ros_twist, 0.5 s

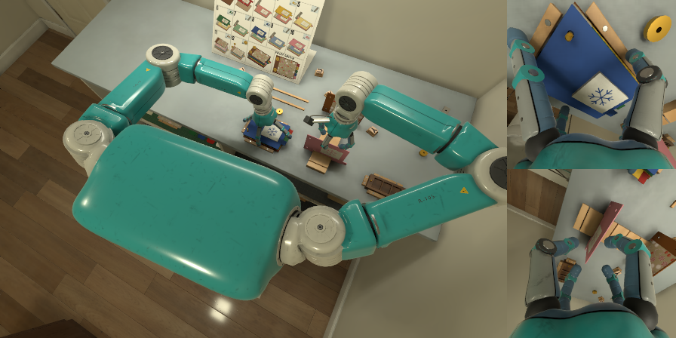R 359 -251 170, -1 0 -100, 92 -39 -1, 52, tips 0 -33 123, 33 0 123, 0 33 123, -33 0 123. L 391 -24 30, -2 -10 -99, 100 -9 -1, 117, tips 0 65 123, 94 0 111, 0 -65 123, -92 0 111. Base. Camera -28 -199 845, 29 19 -94, 38 -92 -6

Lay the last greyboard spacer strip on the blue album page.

right_twist: {linear: {x: 0.000, y: 0.000, z: 0.000}, angular: {x: 0.00, y: 0.00, z: 0.00}}
right_gripper: {position: 0.052}
right_thumb: {thumb_x: 0.000, thumb_y: 0.000, thumb_z: 0.000}
right_index: {index_x: 0.000, index_y: 0.000, index_z: 0.000}
right_middle: {middle_x: 0.000, middle_y: 0.000, middle_z: 0.000}
right_ring: {ring_x: 0.000, ring_y: 0.000, ring_z: 0.000}
left_twist: {linear: {x: 0.007, y: 0.117, z: 0.118}, angular: {x: 0.05, y: -0.01, z: 0.00}}
left_gripper: {position: 0.123}
left_thumb: {thumb_x: 0.000, thumb_y: 0.005, thumb_z: 0.000}
left_index: {index_x: 0.003, index_y: 0.000, index_z: -0.004}
left_middle: {middle_x: 0.000, middle_y: -0.006, middle_z: 0.000}
left_ring: {ring_x: -0.002, ring_y: 0.000, ring_z: -0.001}
cmd_vel: {linear: {x: 0.000, y: 0.000}, angular: {z: 0.000}}
